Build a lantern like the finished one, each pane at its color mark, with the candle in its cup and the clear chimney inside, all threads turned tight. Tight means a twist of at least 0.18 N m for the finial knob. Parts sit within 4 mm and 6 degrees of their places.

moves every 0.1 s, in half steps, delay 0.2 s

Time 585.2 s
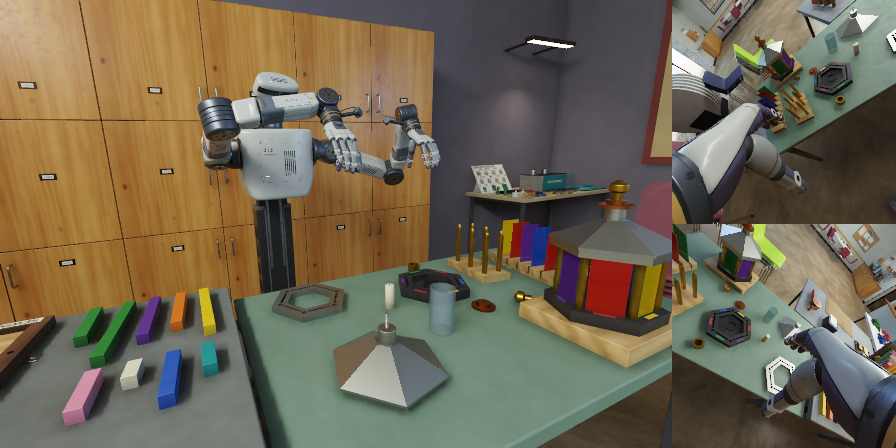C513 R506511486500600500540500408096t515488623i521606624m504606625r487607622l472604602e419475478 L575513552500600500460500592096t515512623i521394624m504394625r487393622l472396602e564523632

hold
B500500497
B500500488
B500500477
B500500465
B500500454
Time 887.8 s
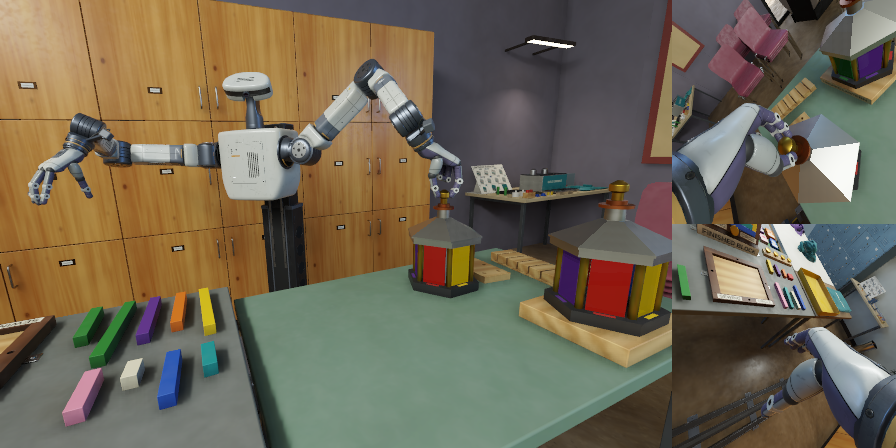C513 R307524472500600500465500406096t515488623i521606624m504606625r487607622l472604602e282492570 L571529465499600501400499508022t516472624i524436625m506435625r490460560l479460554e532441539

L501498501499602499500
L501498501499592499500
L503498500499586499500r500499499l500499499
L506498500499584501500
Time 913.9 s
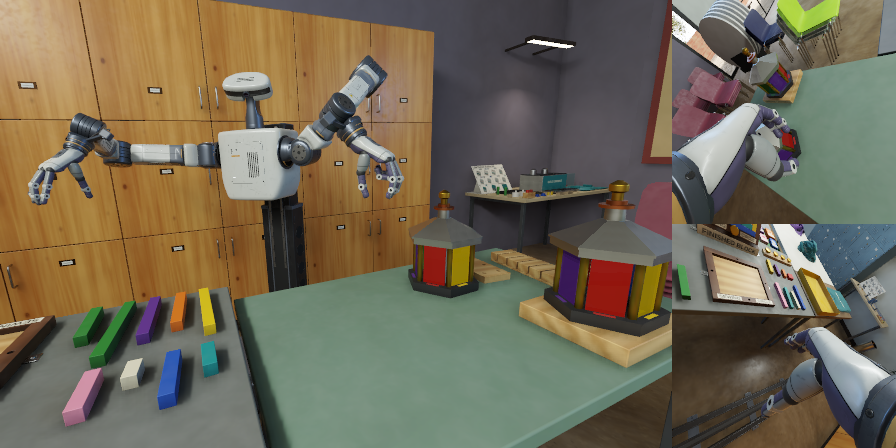C513 R307524472500600500465500406096t515488623i521606624m504606625r487607622l472604602e282492570 L520525440501600500411501545043t515482624i523424625m506424625r490460566l479461560e526442521

L467506484500520503500
L486502494
L499500499
L501500499500500500500
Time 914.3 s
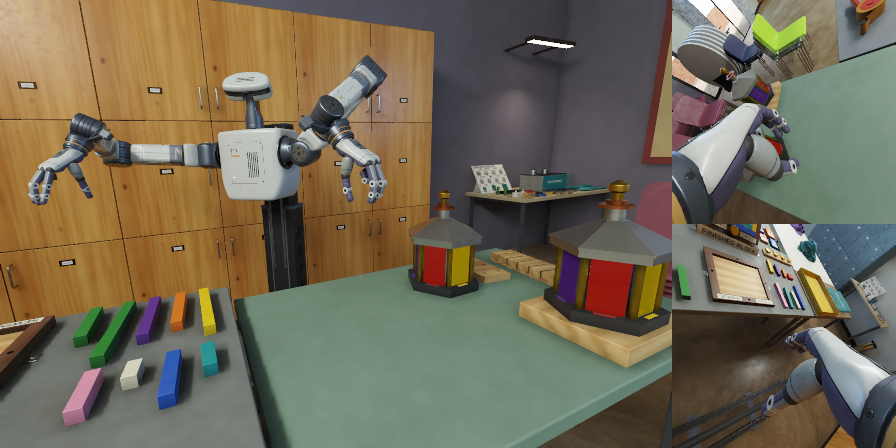C513 R307524472500600500465500406096t515488623i521606624m504606625r487607622l472604602e282492570 L513526436500600500419500558043t515482624i523424625m506424625r490460566l479461560e525442519

hold
L500500500
hold
hold
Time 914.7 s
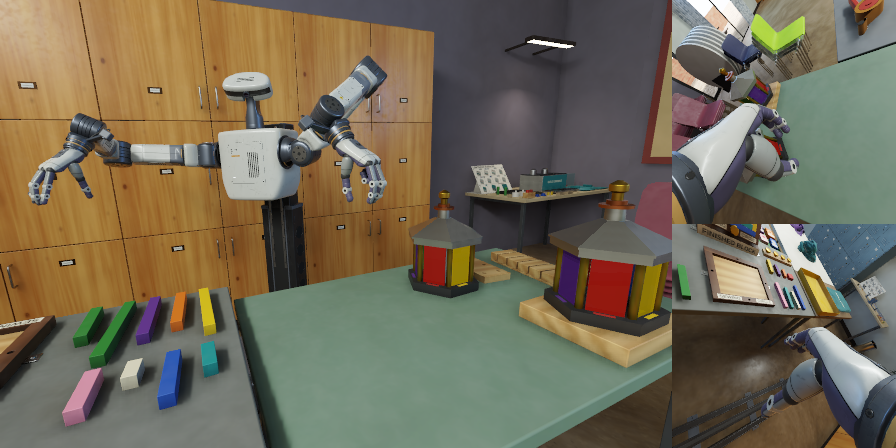C513 R307524472500600500465500406096t515488623i521606624m504606625r487607622l472604602e282492570 L513526436500600500419500558043t515482624i523424625m506424625r490460566l479461560e525442519

hold
hold
hold
hold
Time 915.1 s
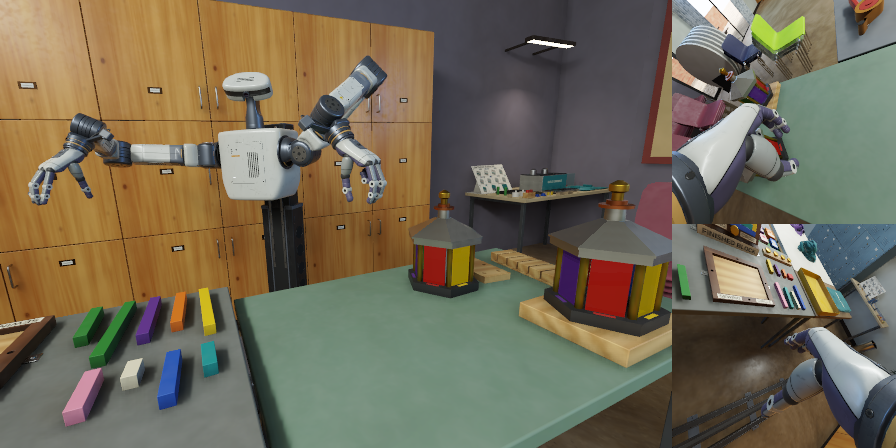C513 R307524472500600500465500406096t515488623i521606624m504606625r487607622l472604602e282492570 L513526436500600500419500558043t515482624i523424625m506424625r490460566l479461560e525442519

done
